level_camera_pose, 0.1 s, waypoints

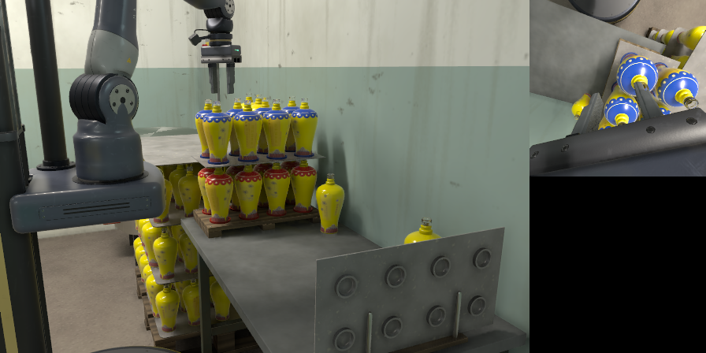R -122 62 1335, 1 100 0, -84 1 55, 48. Base. Camera 504, 0 23 97, 100 1 0
R469515584501600500416501555048 B500500500

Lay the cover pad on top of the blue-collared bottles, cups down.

R475515578501600500419501559048 B500500501
